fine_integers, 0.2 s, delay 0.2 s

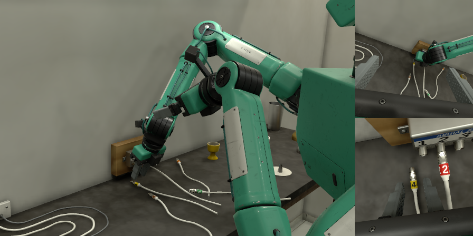R 577 -379 47, 28 -32 -90, -76 -65 -1, 30. L 515 -10 379, 44 -81 -39, -76 -57 31, 110. Camera 659 936 605, -15 -95 -26, -99 14 4
57743,-37928,4677,26392,-12121,5966,3018,51497,-966,37916,20069,-7621,10837,11000

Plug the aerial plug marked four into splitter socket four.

57859,-37943,4334,26373,-12176,5958,3018,51551,-899,37889,20057,-7616,10846,11000
